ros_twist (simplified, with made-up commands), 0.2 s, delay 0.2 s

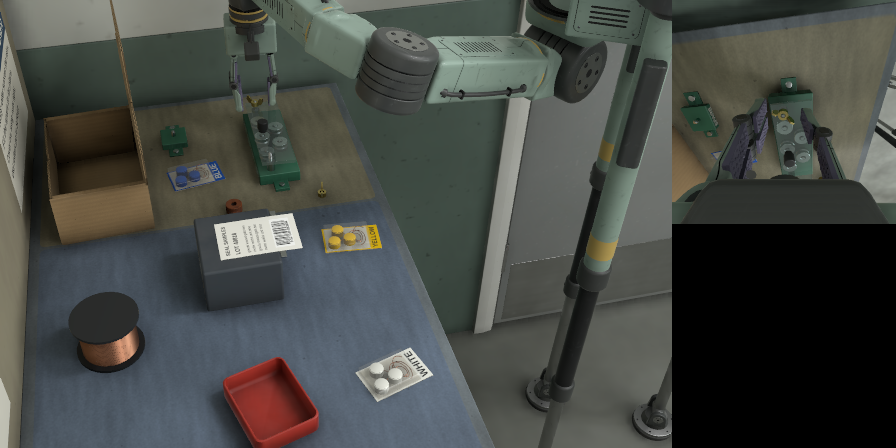R 725 75 66, -1 1 -100, -92 -40 0, 44. Base. Camera 213 1277 895, 22 -72 -66, -96 -29 0

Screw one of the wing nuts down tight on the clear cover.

twist: {linear: {x: 0.003, y: 0.000, z: -0.001}, angular: {x: 0.04, y: -0.03, z: 2.20}}
gripper: {position: 0.044}
cmd_vel: {linear: {x: 0.000, y: 0.000}, angular: {z: 0.00}}
